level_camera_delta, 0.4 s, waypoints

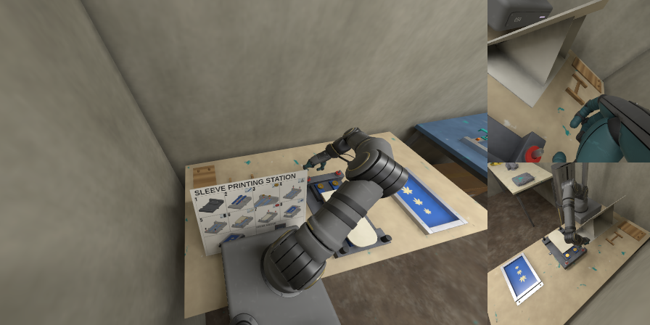R 318 607 456, 0 100 0, -100 0 -3, 23, tips 14 15 90, 14 64 91, 5 37 62. Base. Camera 737, 0 77 64, 100 0 0

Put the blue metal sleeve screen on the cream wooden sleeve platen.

R500499501500500500491t501509504i503492505m499496507 B500500500
